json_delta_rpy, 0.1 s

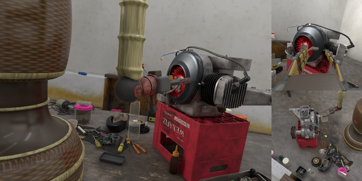R 457 -418 449, 100 -1 6, -2 -98 19, 68. Camera -237 -807 538, 74 65 -18, 67 -74 10

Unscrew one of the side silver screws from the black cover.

{"arm": {"position": {"x": -1.6, "y": -4.9, "z": 0.4}, "rotation": {"roll": -4.1, "pitch": 0.6, "yaw": 0.6}, "grip": 0.22}}
